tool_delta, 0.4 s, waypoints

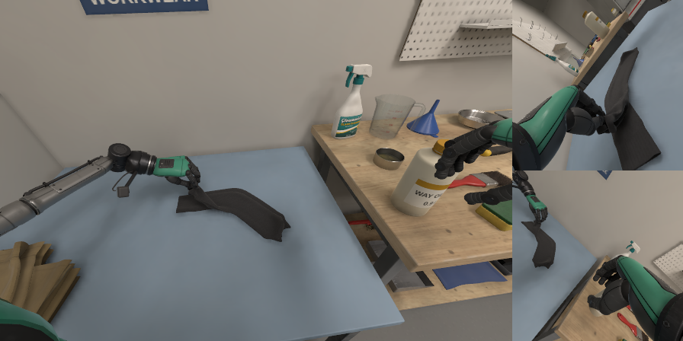R 294 204 209, -9 97 24, -34 -26 90, 30, tips 15 24 124, 21 69 125, 4 69 125, -13 70 122, -28 72 109. L -216 442 470, 32 91 26, -94 34 -6, 0, tips 16 -42 123, 21 -52 126, 3 -47 125, -13 -47 121, -28 -49 109. Base. Head 14 33. Camera 1316, -2 63 77, 100 3 0

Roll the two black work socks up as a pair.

R500500500500500500501t500500500i500500500m500500500r500500500l500501500 L509520512498501498500t506461475i497527486m502512493r500500500l500500500
